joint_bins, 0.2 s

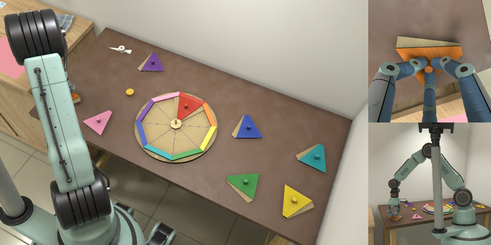R joints -51 27 106 -13 41 -59, 284 377 31, 1 0 -100, -49 87 0, 9, tips 0 -14 146, 10 5 147, -11 6 146. Torso joints 187. Base. Camera -188 -351 1025, 48 24 -84, 45 -89 0

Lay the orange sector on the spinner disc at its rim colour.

129 117 128 131 138 126 0 128 128 128 128 128 128 128 128 128 128 128 128 128
